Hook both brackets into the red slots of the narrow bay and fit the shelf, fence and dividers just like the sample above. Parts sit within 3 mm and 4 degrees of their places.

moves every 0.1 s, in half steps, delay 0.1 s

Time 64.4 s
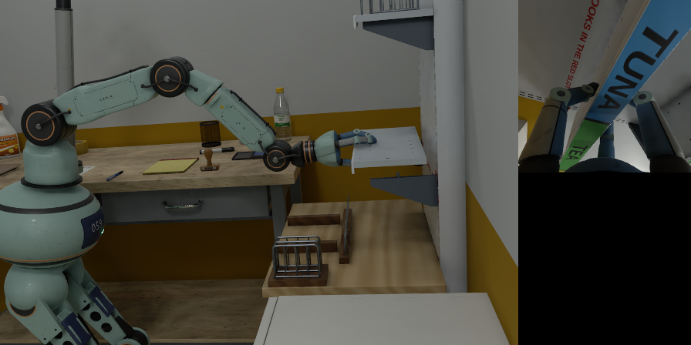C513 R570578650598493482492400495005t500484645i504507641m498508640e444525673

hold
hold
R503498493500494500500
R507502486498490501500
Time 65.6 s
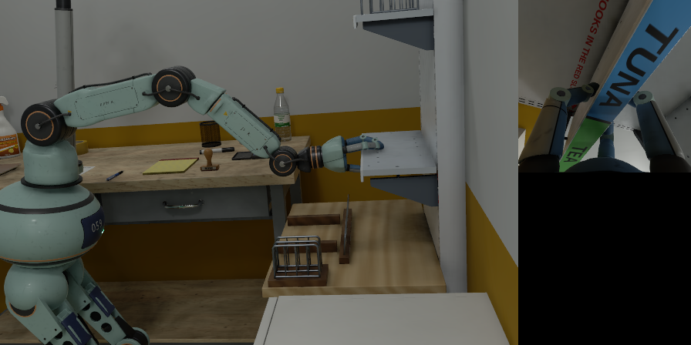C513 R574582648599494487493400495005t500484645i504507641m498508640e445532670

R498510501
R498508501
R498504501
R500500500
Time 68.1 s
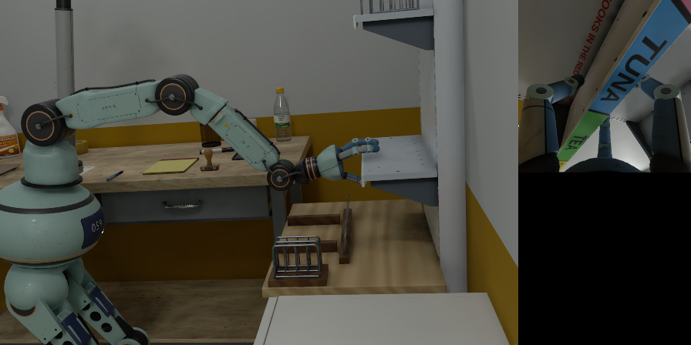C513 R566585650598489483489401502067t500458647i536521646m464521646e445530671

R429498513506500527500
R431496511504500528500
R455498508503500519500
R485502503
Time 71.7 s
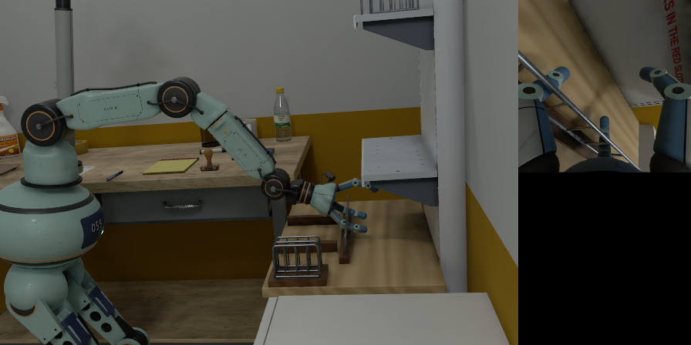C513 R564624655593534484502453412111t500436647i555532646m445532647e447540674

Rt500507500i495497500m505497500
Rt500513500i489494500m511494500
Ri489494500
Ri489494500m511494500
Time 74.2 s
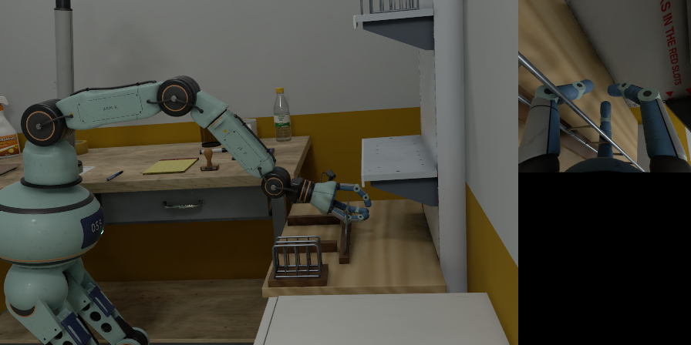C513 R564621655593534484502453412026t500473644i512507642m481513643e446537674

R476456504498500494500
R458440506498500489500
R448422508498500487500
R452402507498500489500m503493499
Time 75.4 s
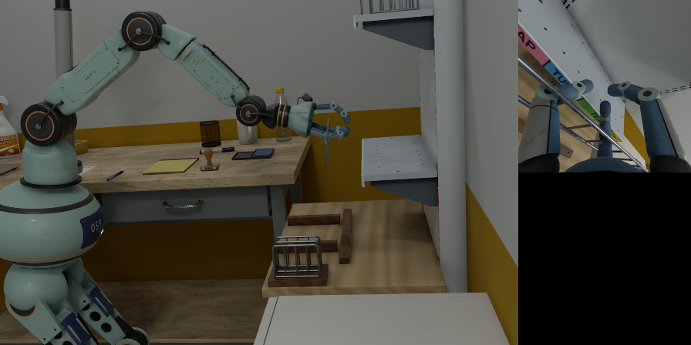C513 R562563656596523484497451413027t500473644i512507642m480512644e431497676

R603502483
R584512486
R560514490
R530508495
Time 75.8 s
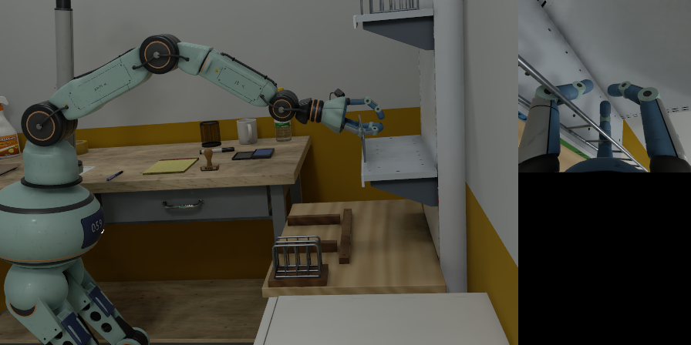C513 R578565653596523484497451413027t500473644i512507642m480512644e440513674

R509504499
hold
hold
hold
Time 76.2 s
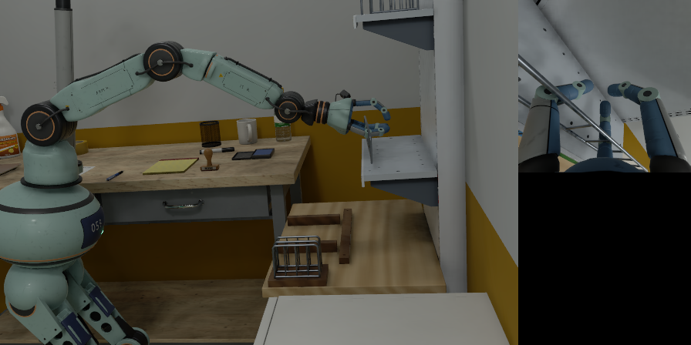C513 R579565653596523484497451413027t500473644i512507642m480512644e441515674

hold
R500502500
hold
hold
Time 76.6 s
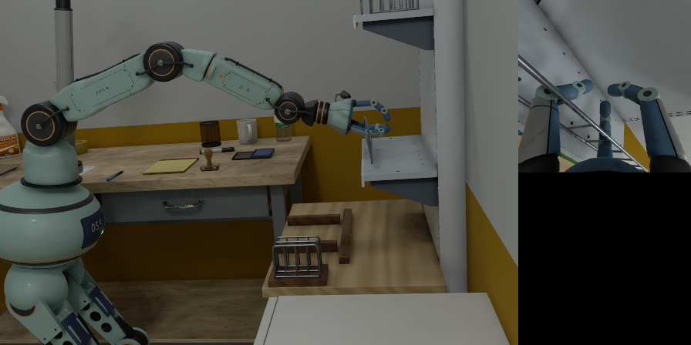C513 R579566653596523484497451413027t500473644i512507642m480512644e441515674

R500500500
Rm503492499
hold
R499500498501502497500
R498502497503506493500
R495506496502506492500
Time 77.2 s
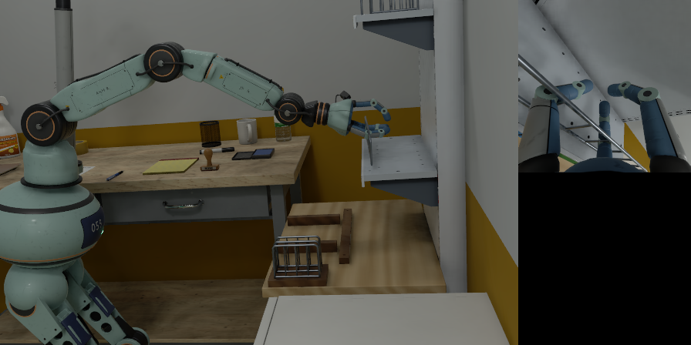C513 R579566653596520482493453412027t500472644i512507642m479512644e441516675

R496508498m505494498
R499508498
R500506500
R500506500
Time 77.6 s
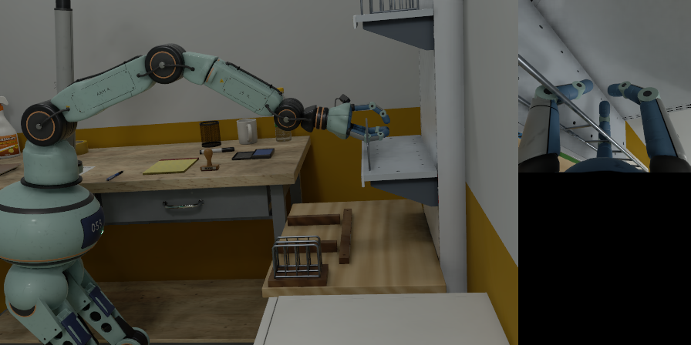C513 R578568652596518481492453412027t500472644i512507642m480512644e441517675

R500506500
R500508500
R500510500
R500510500
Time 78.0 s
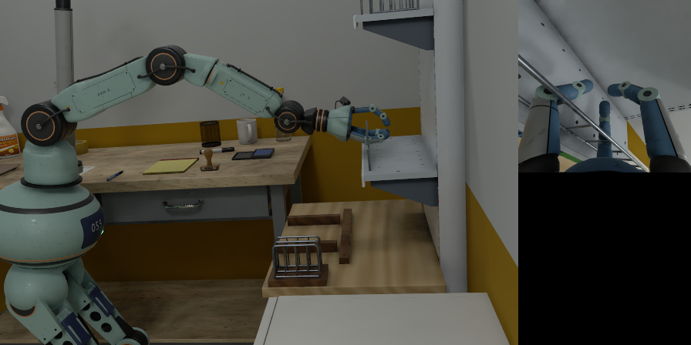C513 R579570652596518481492452412027t500472644i512507642m480512644e442518675

R498508501
R498506501
hold
R500500500
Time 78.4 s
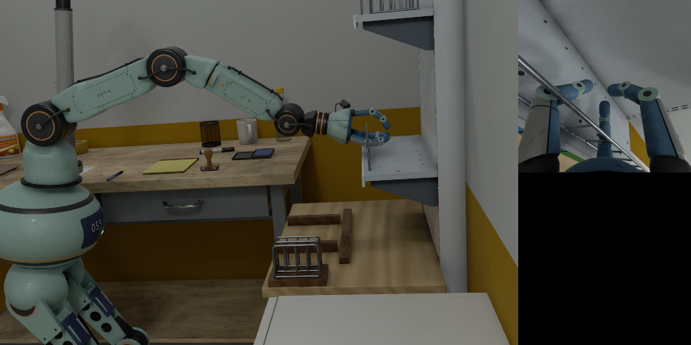C513 R578571652596518481492452412027t500472644i512507642m480512644e442519675

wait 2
Rt500502500m502497500
Rt500501500m500500501
Rt500498500i502501500m498501500
Rt500496500i504502500m497501499
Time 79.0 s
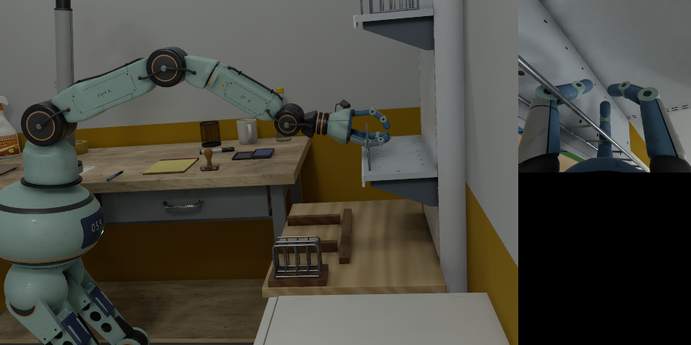C513 R578571652596518481492452412031t500470644i513507642m478514644e442519675

Rt500488501i516509503m490504501
Rt500472501i529517504m476513501
Rt500460500i537522504m461521500
Rt500473501i531518502m472516501
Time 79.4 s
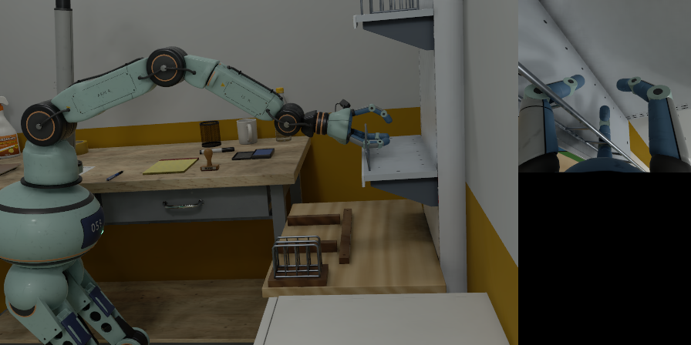C513 R578571652596518481492452412097t500438646i543525647m450529646e442519675

Rt500489500m485508500
Rt500501501i509505500
Ri504502500
hold
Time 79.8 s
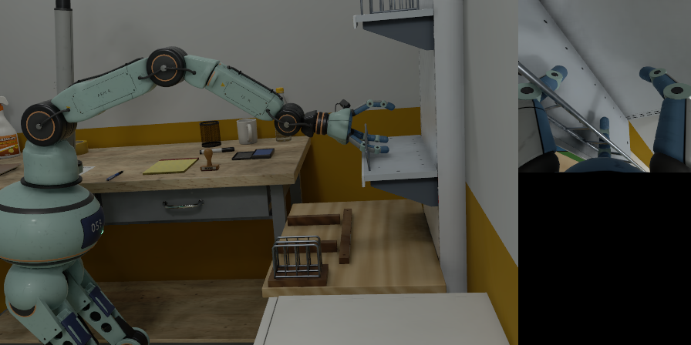C513 R578571652596518481492452412116t500434647i557533647m442533646e442519675

hold
hold
R489498502
R471496507
R457492511
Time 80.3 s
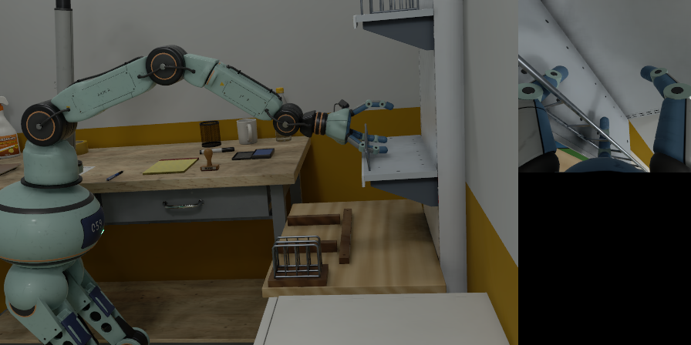C513 R574570653596518481492452412116t500434647i557533647m442533646e441515675

R451490513
R450490511
R450492511
R454492511
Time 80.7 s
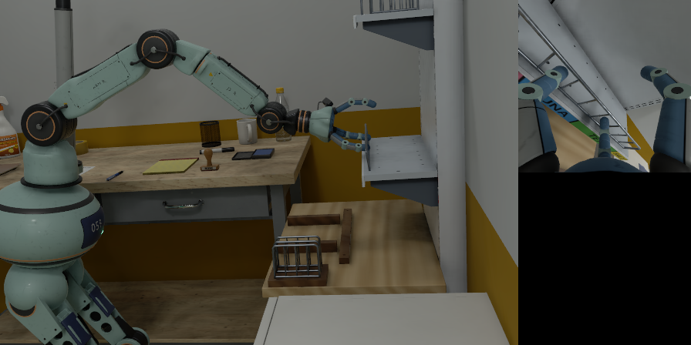C513 R563568656597518481492452412116t500434647i557533647m442533646e436504676

R456492509
R467494507
R485496503
hold
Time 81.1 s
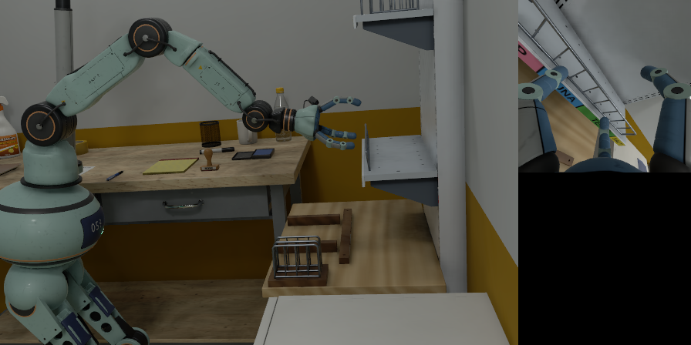C513 R557567657597518481492453412116t500434647i557533647m442533646e432499677

hold
hold
R481508486492506505500t500493500i506504500m495504501
R460518471483512511500
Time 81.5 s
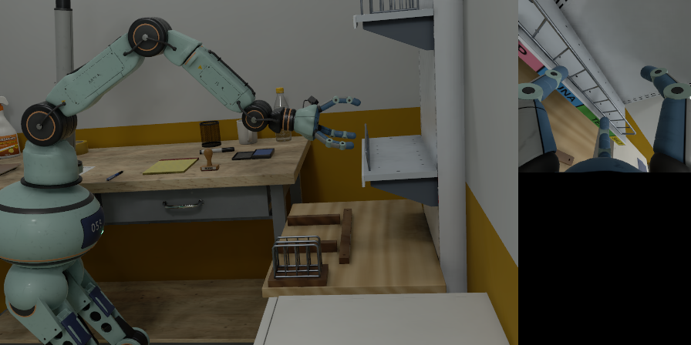C513 R555568655595520477491449415122t500431647i559534647m440535647e432498677

R439524458477514515500
R428528451472516519500
R420530447469520522500
R421530449469520525500
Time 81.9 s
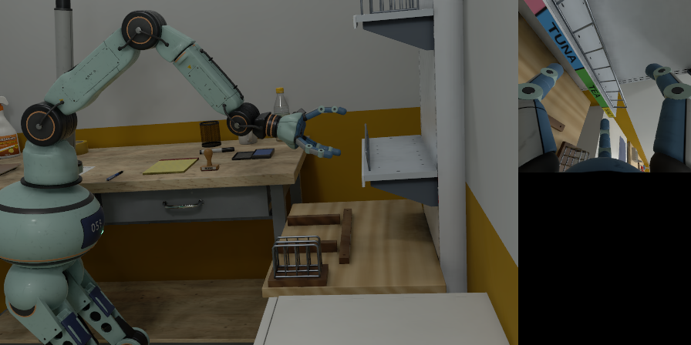C513 R541574646589526463489433427129t500427647i562536647m437537647e428493676

R422526446467520526500
R425520446468520528500
R423520448467520531500
R424522449470518531500
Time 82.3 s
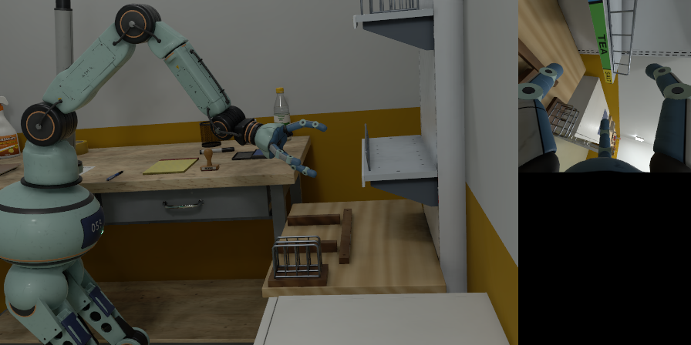C513 R521580632575532442498414449129t500427647i562536647m437537647e425489676

R421524451472518535500
R420528454474518536500
R419530460476518537500
R417532464480516539500
